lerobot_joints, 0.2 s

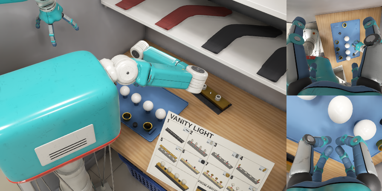R joints -29 64 13 133 63 -92 15, 208 -468 104, 0 -1 -100, 99 16 0, 16, tips 0 -17 120, 13 0 119, 0 13 119, -13 0 119. L joints 155 22 -92 88 136 -67 -122, 272 -140 510, 32 -19 -93, 78 -50 37, 126, tips 0 73 123, 73 0 123, 0 -73 123, -73 0 123. Torso joints 557. Base. Camera -698 70 1157, 58 -36 -73, -51 -86 2
{"right_j1.pos": -29.1, "right_j2.pos": 64.2, "right_j3.pos": 13.1, "right_j4.pos": 132.7, "right_j5.pos": 63.3, "right_j6.pos": -92.3, "right_j7.pos": 15.2, "right_grip.pos": 12, "right_thumb_x.pos": 0.0, "right_thumb_y.pos": -16.5, "right_thumb_z.pos": 120.4, "right_index_x.pos": 12.9, "right_index_y.pos": 0.0, "right_index_z.pos": 119.4, "right_middle_x.pos": 0.0, "right_middle_y.pos": 12.6, "right_middle_z.pos": 119.4, "right_ring_x.pos": -12.7, "right_ring_y.pos": 0.0, "right_ring_z.pos": 119.3, "left_j1.pos": 154.5, "left_j2.pos": 22.0, "left_j3.pos": -92.0, "left_j4.pos": 87.5, "left_j5.pos": 136.2, "left_j6.pos": -66.9, "left_j7.pos": -121.8, "left_grip.pos": 100, "left_thumb_x.pos": 0.0, "left_thumb_y.pos": 72.7, "left_thumb_z.pos": 123.1, "left_index_x.pos": 72.8, "left_index_y.pos": 0.0, "left_index_z.pos": 123.1, "left_middle_x.pos": 0.0, "left_middle_y.pos": -72.8, "left_middle_z.pos": 123.1, "left_ring_x.pos": -72.8, "left_ring_y.pos": 0.0, "left_ring_z.pos": 123.1, "t1.pos": 556.8, "forward.pos": 0.0, "left.pos": 0.0, "turn_left.pos": 0.0}

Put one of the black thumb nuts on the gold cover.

{"right_j1.pos": -17.6, "right_j2.pos": 64.7, "right_j3.pos": 0.8, "right_j4.pos": 137.6, "right_j5.pos": 61.1, "right_j6.pos": -96.2, "right_j7.pos": 19.2, "right_grip.pos": 24, "right_thumb_x.pos": 0.0, "right_thumb_y.pos": -21.7, "right_thumb_z.pos": 123.4, "right_index_x.pos": 21.3, "right_index_y.pos": 0.0, "right_index_z.pos": 123.2, "right_middle_x.pos": 0.0, "right_middle_y.pos": 22.1, "right_middle_z.pos": 123.1, "right_ring_x.pos": -22.2, "right_ring_y.pos": 0.0, "right_ring_z.pos": 123.1, "left_j1.pos": 154.5, "left_j2.pos": 22.0, "left_j3.pos": -92.0, "left_j4.pos": 87.6, "left_j5.pos": 136.2, "left_j6.pos": -66.8, "left_j7.pos": -121.8, "left_grip.pos": 100, "left_thumb_x.pos": 0.0, "left_thumb_y.pos": 72.7, "left_thumb_z.pos": 123.1, "left_index_x.pos": 72.8, "left_index_y.pos": 0.0, "left_index_z.pos": 123.1, "left_middle_x.pos": 0.0, "left_middle_y.pos": -72.8, "left_middle_z.pos": 123.1, "left_ring_x.pos": -72.8, "left_ring_y.pos": 0.0, "left_ring_z.pos": 123.1, "t1.pos": 557.4, "forward.pos": 0.0, "left.pos": 0.0, "turn_left.pos": 0.0}
